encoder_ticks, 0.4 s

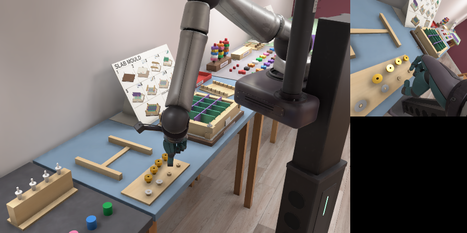R joints -72 62 17 97 124 -61 -15, 193 383 916, 0 0 -100, 81 -59 0, 19, tips 17 23 106, 17 70 108, 6 44 75, -10 41 66, -22 39 59. Torso joints 860. Base. Camera -552 928 1524, 72 -54 -44, -60 -80 1
1229,2757,2245,3153,3454,1354,1881,19,17,23,106,17,70,108,6,44,75,-10,41,66,-22,39,59,860,0,0,2048

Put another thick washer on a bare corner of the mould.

1177,2821,2250,3062,3380,1350,1815,19,17,23,107,17,71,108,6,44,74,-10,40,65,-22,39,60,860,0,0,2048
